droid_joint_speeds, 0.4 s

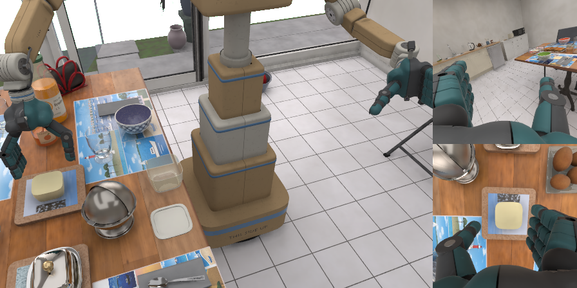R joints -16 66 69 -96 51 -122, 318 -725 875, 31 0 -95, 0 -100 0, 111, tips 0 -70 181, 43 67 183, 14 67 183, -14 67 183, -43 67 183. L joints 4 25 83 112 -37 -14, 620 264 1026, 82 -57 -8, -57 -79 -24, 156, tips 0 97 180, 43 -93 183, 14 -93 183, -14 -93 183, -43 -93 183. Torso joints 665. Camera 1179 -508 1576, -71 26 -66, 34 94 0

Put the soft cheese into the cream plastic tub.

[0.09, -0.07, -0.12, -0.05, 0.03, -0.07, 0.34, 0.000, 0.011, 0.000, 0.000, -0.015, 0.000, 0.000, -0.015, 0.000, 0.000, -0.015, 0.000, 0.000, -0.015, 0.000, 0.00, 0.00, 0.00, 0.00, 0.00, 0.00, 0.00, 0.000, 0.000, 0.000, 0.000, 0.000, 0.000, 0.000, 0.000, 0.000, 0.000, 0.000, 0.000, 0.000, 0.000, 0.000, 0.000]
